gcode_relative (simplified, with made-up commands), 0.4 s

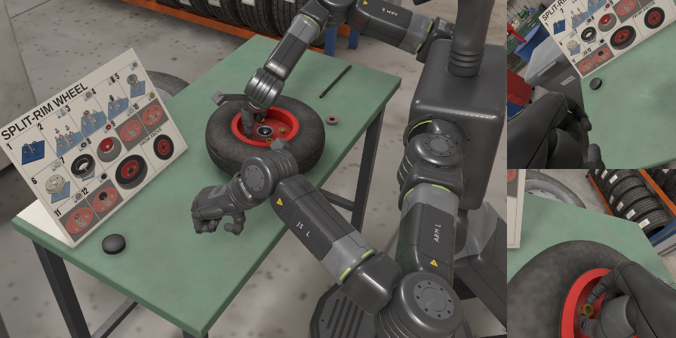R 487 16 86, 1 1 -100, 57 -82 0, 8, tips 16 30 124, 16 63 125, 6 44 74, -10 40 66, -21 39 60. L 373 421 170, 1 0 -100, -100 0 -1, 9, tips 18 -30 106, 18 -65 108, 6 -43 74, -10 -40 66, -21 -39 59. Base. Camera 42 1039 940, 29 -69 -66, -92 -39 0

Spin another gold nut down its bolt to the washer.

T1 G91 G1 X0.6 Y4.0 Z0.2 A0.0 B0.0 C0.0 S8.1
T2 G91 G1 X-0.4 Y-0.1 Z0.2 A0.0 B0.0 C0.0 S9.6
